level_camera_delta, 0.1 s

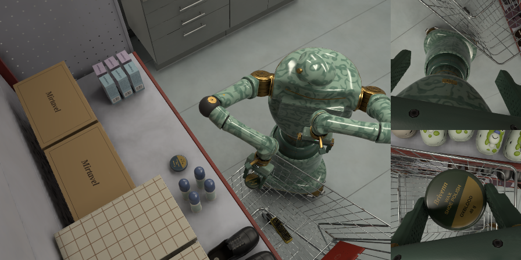R 122 1606 661, -26 90 -34, -79 1 62, 71. L 375 1497 759, 0 100 0, -97 0 24, 110. Camera 2608, -7 86 50, 100 8 0

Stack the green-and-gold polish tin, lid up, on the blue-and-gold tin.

R482456508501490500490 L500500501
